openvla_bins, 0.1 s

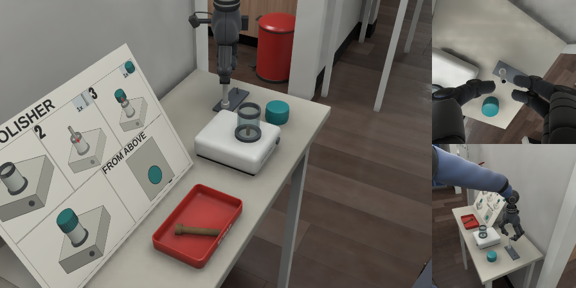R 25 -175 1169, 1 74 67, 7 -67 74, 30, tips 0 -27 159, 15 26 160, -15 25 160. Camera 1566, 0 -78 -63

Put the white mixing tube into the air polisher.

128 128 128 128 128 128 51 128 128 128 128 128 128 128 128 128
